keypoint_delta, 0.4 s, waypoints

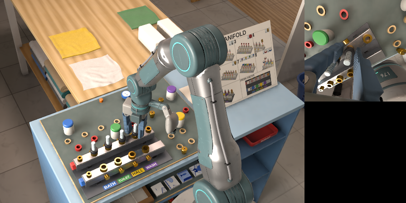R 8 1091 929, 0 100 -1, 93 0 -36, 32. Base. Camera 1172, 4 70 71, 100 -5 0

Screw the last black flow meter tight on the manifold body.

R498500509501501465502501538 B500500500
